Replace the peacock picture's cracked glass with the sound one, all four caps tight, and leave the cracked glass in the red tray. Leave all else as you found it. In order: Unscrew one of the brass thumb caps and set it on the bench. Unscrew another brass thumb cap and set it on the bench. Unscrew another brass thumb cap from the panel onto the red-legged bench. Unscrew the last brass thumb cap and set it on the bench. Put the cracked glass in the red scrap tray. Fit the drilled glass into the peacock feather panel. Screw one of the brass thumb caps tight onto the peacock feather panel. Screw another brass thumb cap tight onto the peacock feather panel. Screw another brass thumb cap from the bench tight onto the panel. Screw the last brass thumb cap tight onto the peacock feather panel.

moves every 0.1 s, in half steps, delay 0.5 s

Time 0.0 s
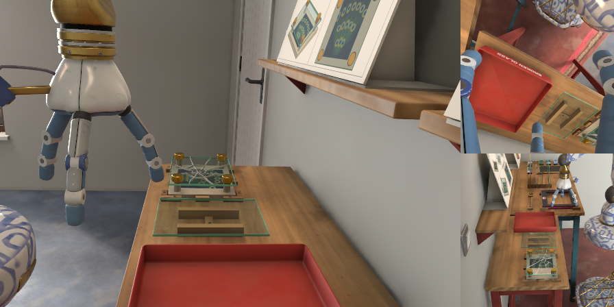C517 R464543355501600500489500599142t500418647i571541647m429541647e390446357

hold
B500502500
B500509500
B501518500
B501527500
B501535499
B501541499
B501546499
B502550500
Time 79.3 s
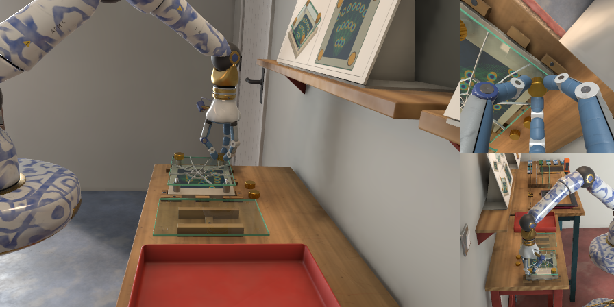C517 R499572488501600500593499537019t500483646i515509646m485509646e441474443

R500500500500384500500
R500500500500386500500
R500500500500384500500
R500500500500384500500
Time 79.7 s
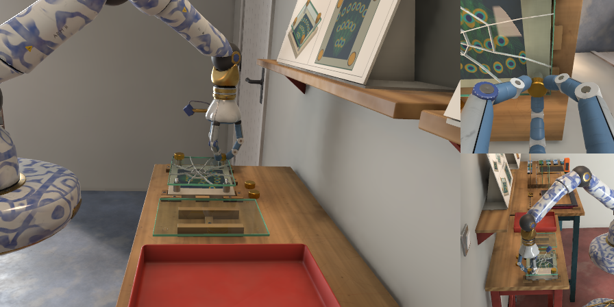C517 R500572488501600500534500594019t500483646i515509646m485509646e444476439

R500500500500386500500
R500500500500386500500m518487488
R499500498500384500500
R499500498500384500500e520522472
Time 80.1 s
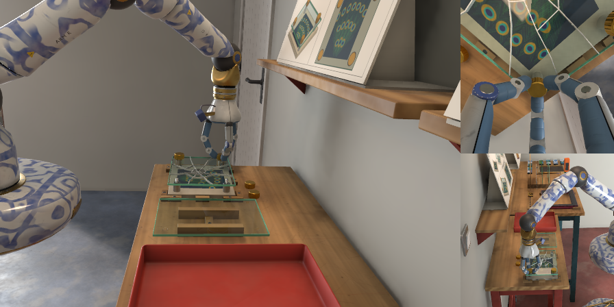C517 R500572488501600500452501588019t500483646i515509646m485509646e448478433

R500500500500384500500
R500500500501384502500
R500500500500392500500
R500500500500432500500
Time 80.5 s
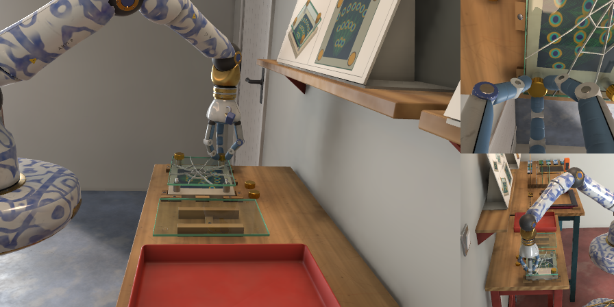C517 R500572488501600500402501522019t500483646i515509646m485509646e451481429

R499500498500476500500
R497500499500496500500m520489488
hold
Rt500513494i486491492m515491492
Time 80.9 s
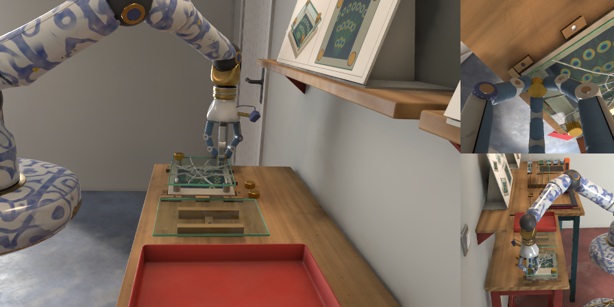C517 R500572488501600500419501441019t500483646i515509646m484508646e455485424

R500498500t500504499i495497498m505497498
Rt500499500i500501500m499500500
R500498500500502500500t500499500i501501500m499500500
R500498500500506500500t500498499m498500499
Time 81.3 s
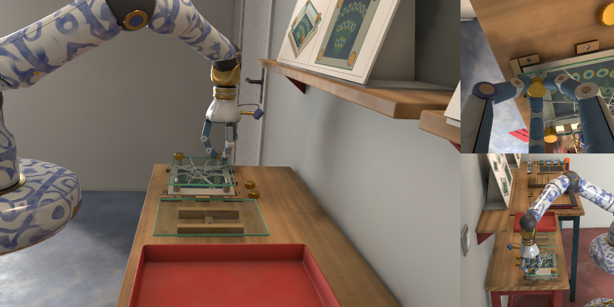C517 R500572488501600500440501420019t500483646i515509646m484508646e456487422

R500500500500528500500t500498499i501501499m498500499
R500500500500556500500t500494500i505503500m495502500e498496504
R500498500500584500500t500495500m496503500
R499498498500606500500
R499498498500616500500m499502500
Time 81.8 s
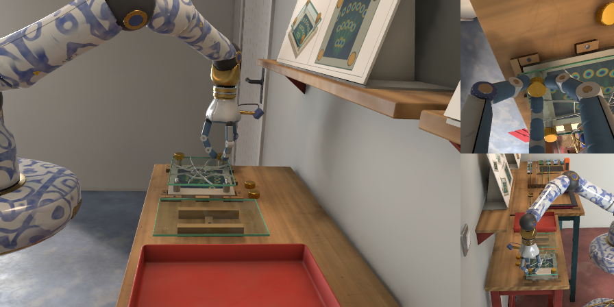C517 R500572488501600500440501420023t500481647i517510646m483509647e456487423

R500500500500618500500
R500500500500618500500
R500498500500618500500
R500498500500616500500
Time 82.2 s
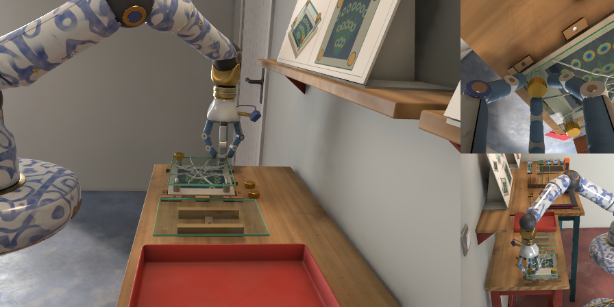C517 R500572488501600500410501456032t500475647i521512646m479511646e455485424

R500500500500618500500
R500500500500616500500
R500498500500618500500
R500498500500618500500
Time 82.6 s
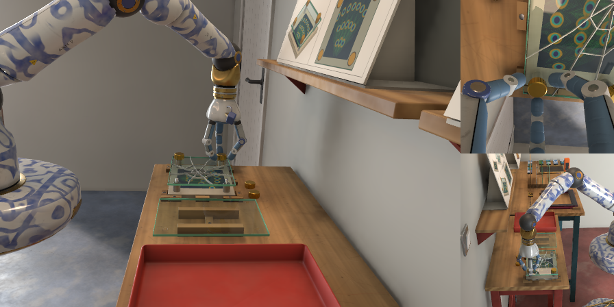C517 R499572488501600500408501540034t500475646i522513646m478512646e451481428

R500500500500618500500
R500500500500616500500
R500500500500616500500
R500498500500618500500
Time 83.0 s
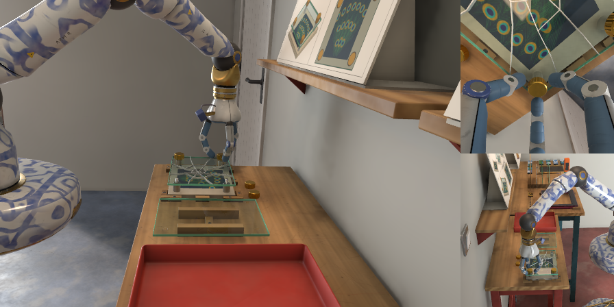C517 R500572488501600500470500596034t500475646i522513646m478512646e447477433

R500500500500618500500e488496518
R499500498500618500500
R499500498500618500500
R500498500500616500500
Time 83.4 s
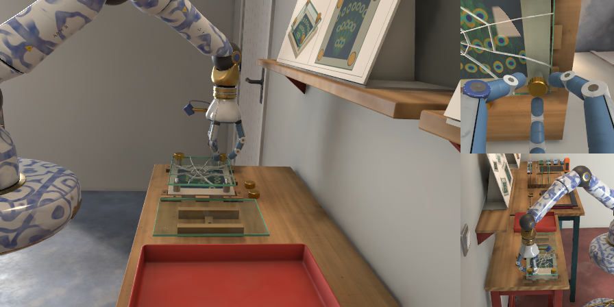C517 R500572488501600500553499585034t500475646i522513646m478512646e444475439

R500498500500618500500
R500500500500618500500
R500500500500616500500
R500500500500616500500
